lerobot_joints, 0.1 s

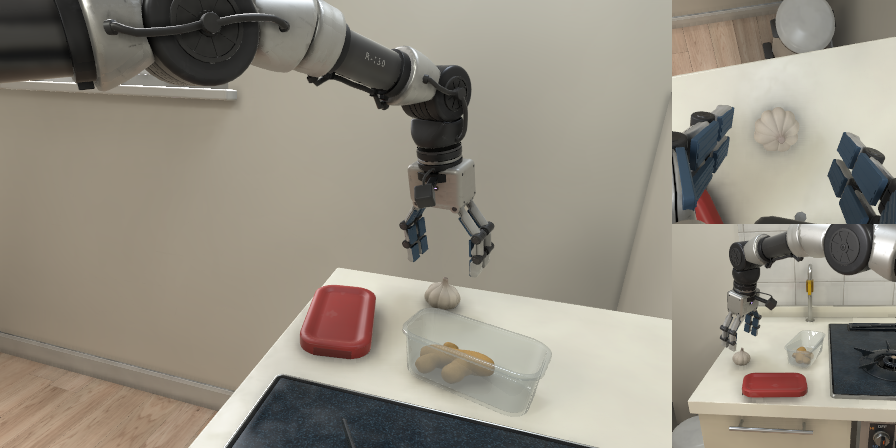R joints -7 72 32 0 61 -14, 767 89 88, 26 4 -96, 35 -93 6, 95. Torso joints 74. Camera 294 -401 327, 46 84 -28, 88 -47 4
{"j1.pos": -6.8, "j2.pos": 72.4, "j3.pos": 31.6, "j4.pos": 0.3, "j5.pos": 60.6, "j6.pos": -14.5, "grip.pos": 79, "t1.pos": 73.9}

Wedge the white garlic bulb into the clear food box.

{"j1.pos": -6.1, "j2.pos": 73.3, "j3.pos": 30.8, "j4.pos": 3.0, "j5.pos": 60.1, "j6.pos": -16.4, "grip.pos": 63, "t1.pos": 73.9}
